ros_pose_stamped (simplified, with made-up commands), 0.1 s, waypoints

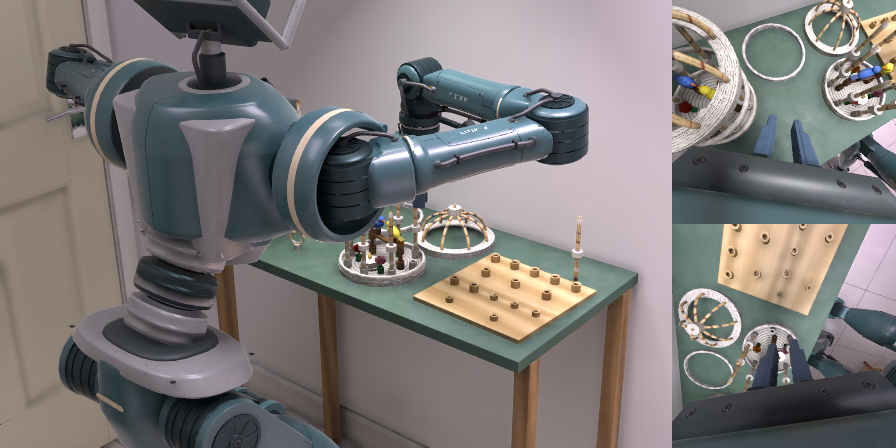R 379 -93 164, 0 0 -100, -86 -50 0, 17. L 384 210 110, 43 -34 -84, -62 -79 0, 21. Base. Camera -906 -1119 864, 66 63 -41, 68 -73 -4
right_pose: {position: {x: 0.3793, y: -0.0927, z: 0.1643}, orientation: {x: -0.867, y: 0.499, z: 0.003, w: 0.001}}
right_gripper: {position: 0.0171}
left_pose: {position: {x: 0.3839, y: 0.2102, z: 0.1095}, orientation: {x: 0.906, y: -0.314, z: 0.269, w: 0.093}}
left_gripper: {position: 0.0213}
base: {forward: 0.0000, left: 0.0000, turn_left: 0.000}

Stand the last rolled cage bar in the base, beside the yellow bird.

right_pose: {position: {x: 0.4342, y: -0.1710, z: 0.1655}, orientation: {x: -0.866, y: 0.500, z: -0.001, w: 0.000}}
left_pose: {position: {x: 0.3841, y: 0.2102, z: 0.1096}, orientation: {x: 0.906, y: -0.317, z: 0.265, w: 0.094}}
base: {forward: -0.0006, left: 0.0001, turn_left: 0.000}
